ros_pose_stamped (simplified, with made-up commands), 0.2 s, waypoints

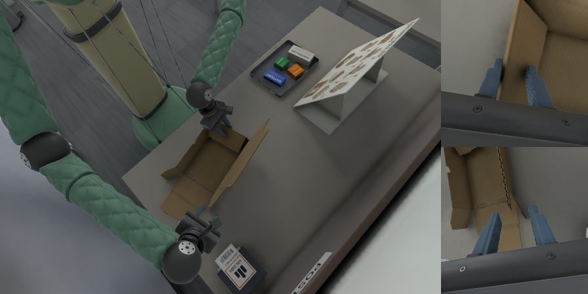R 809 -371 183, -22 56 -80, 97 6 -23, 40. L 654 -77 73, 44 5 -90, 6 -100 -2, 33. Base. Camera 941 -373 929, -29 25 -93, 80 59 -9
right_pose: {position: {x: 0.8092, y: -0.3714, z: 0.1828}, orientation: {x: -0.675, y: -0.666, z: -0.127, w: 0.292}}
right_gripper: {position: 0.0399}
left_pose: {position: {x: 0.6544, y: -0.0771, z: 0.0728}, orientation: {x: -0.974, y: -0.026, z: -0.225, w: 0.019}}
left_gripper: {position: 0.0333}
base: {forward: 0.0000, left: 0.0000, turn_left: 0.000}

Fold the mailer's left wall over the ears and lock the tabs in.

right_pose: {position: {x: 0.8016, y: -0.3339, z: 0.1738}, orientation: {x: -0.675, y: -0.664, z: -0.123, w: 0.298}}
right_gripper: {position: 0.0000}
left_pose: {position: {x: 0.6540, y: -0.0772, z: 0.0685}, orientation: {x: -0.975, y: -0.021, z: -0.219, w: 0.019}}
left_gripper: {position: 0.0281}
base: {forward: 0.0001, left: -0.0001, turn_left: 0.000}
